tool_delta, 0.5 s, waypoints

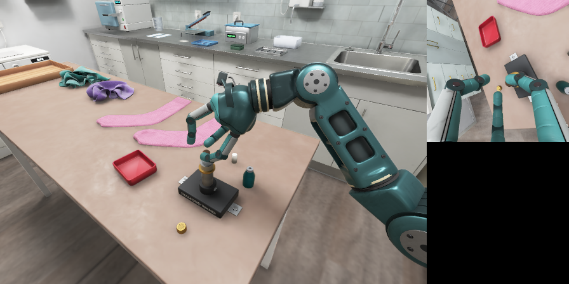R -29 280 366, -59 80 10, 80 59 -8, 34, tips 0 -26 152, 22 13 152, -21 12 152. Base. Camera 460, -1 60 80, 100 2 0

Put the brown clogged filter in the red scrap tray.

R508519519511505512500t500500500i500500500m500499500 B500500500
